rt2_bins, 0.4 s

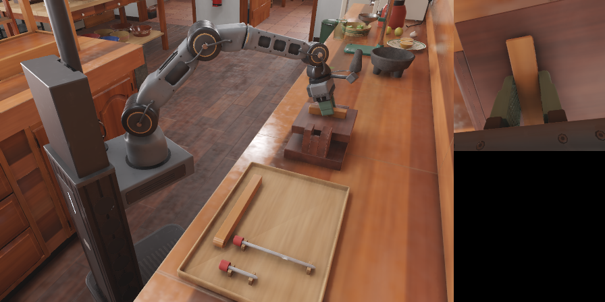R 530 -393 122, 15 -35 -92, -92 -40 0, 25. Base. Camera -381 -911 643, 55 61 -57, 74 -67 -1

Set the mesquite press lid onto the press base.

0 123 129 124 128 127 127 255 128 128 128
